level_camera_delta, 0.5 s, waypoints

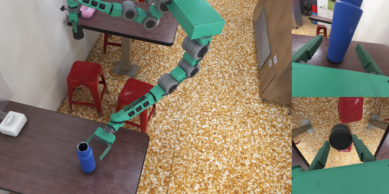R -394 1029 1379, 0 100 0, 3 0 100, 66. L -195 1214 557, -49 0 -87, -87 0 49, 104. Base. Camera 1319, 6 79 62, 100 -8 0

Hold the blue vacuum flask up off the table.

R499499499500500500490 L464497433500500500460 B500500500
